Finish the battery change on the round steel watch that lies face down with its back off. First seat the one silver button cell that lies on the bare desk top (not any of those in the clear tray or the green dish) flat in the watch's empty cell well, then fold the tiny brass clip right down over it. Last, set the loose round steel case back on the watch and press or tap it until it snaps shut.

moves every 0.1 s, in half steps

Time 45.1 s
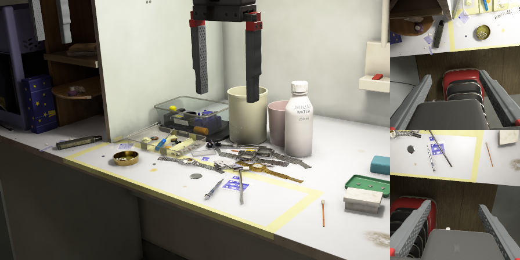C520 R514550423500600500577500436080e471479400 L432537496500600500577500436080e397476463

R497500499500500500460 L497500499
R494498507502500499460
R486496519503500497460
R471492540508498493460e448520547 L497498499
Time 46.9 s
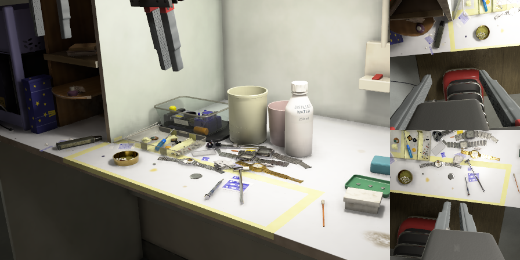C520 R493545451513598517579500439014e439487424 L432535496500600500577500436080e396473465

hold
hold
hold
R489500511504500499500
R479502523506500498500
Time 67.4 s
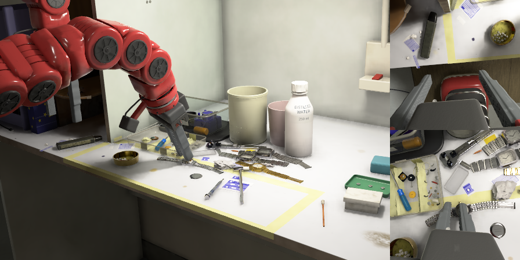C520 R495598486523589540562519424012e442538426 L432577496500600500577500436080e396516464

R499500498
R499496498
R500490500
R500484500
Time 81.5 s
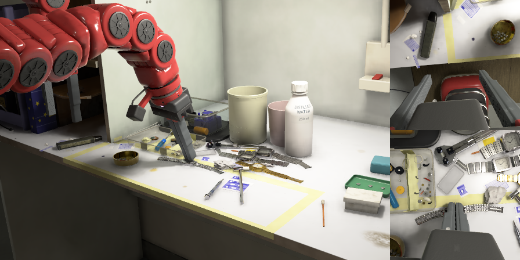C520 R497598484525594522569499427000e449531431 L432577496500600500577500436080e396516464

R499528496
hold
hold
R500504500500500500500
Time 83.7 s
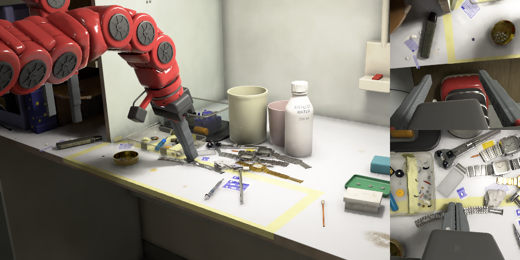C520 R498598485526594524569499427000e449532431 L432578496500600500577500436080e396516464

R497502497
R496500495
R495500493
R495502493
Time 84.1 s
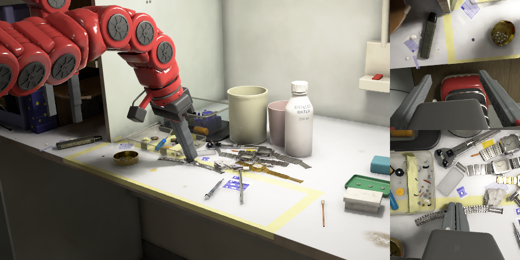C520 R498598485526594524569499427000e448532431 L432578496500600500577500436080e396516464

R496504495
R497506497
R497508499
R497510499
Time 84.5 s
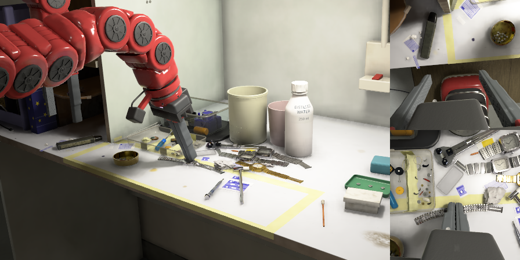C520 R498598484526594524569499427000e447533431 L432578496500600500577500436080e396516464

R497512499
hold
hold
R497508499
R497502499500500500540
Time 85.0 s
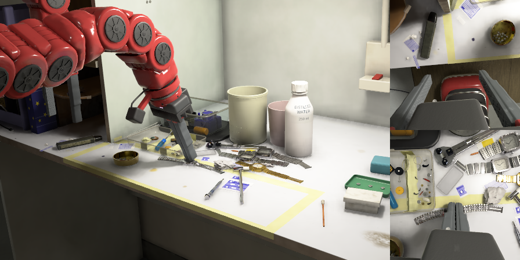C520 R498598484526594524569499427000e447533431 L432578496500600500577500436080e396516464

R497492497500500500540
R497478497500500500540
R498458494500500500540
R495442493500500500537
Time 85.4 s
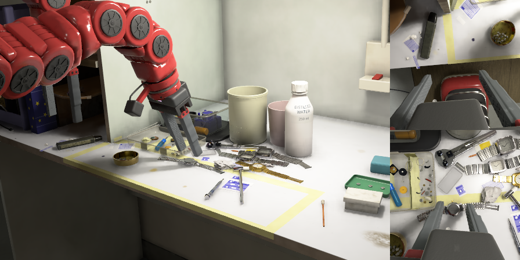C520 R497593484526593524569499427042e445532431 L432578496500600500577500436080e396516464

R493432492
R493430494
R493444494498500501500
R496460495
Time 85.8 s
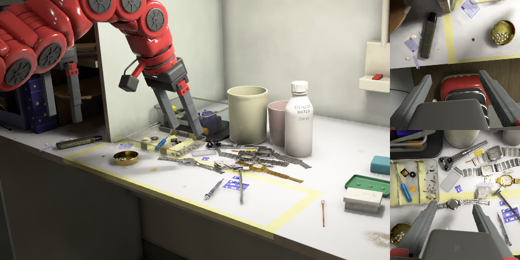C520 R496582482526593524569500427060e443527433 L432578496500600500577500436080e396516464

R497480497
hold
hold
hold
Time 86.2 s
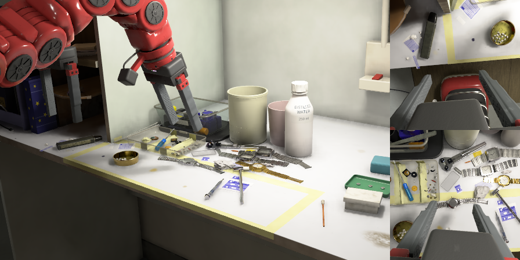C520 R496580482526594523569499427060e443526433 L432578496500600500577500436080e396516464

hold
hold
hold
hold
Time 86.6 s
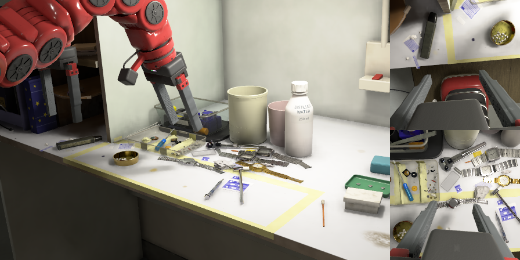C520 R496580482526594523569499427060e443526433 L432578496500600500577500436080e396516464

hold
hold
hold
hold
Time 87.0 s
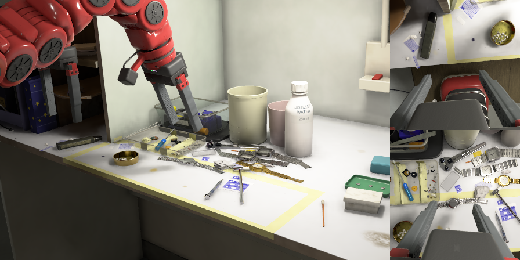C520 R496580482526594523569499427060e443526433 L432578496500600500577500436080e396516464

done
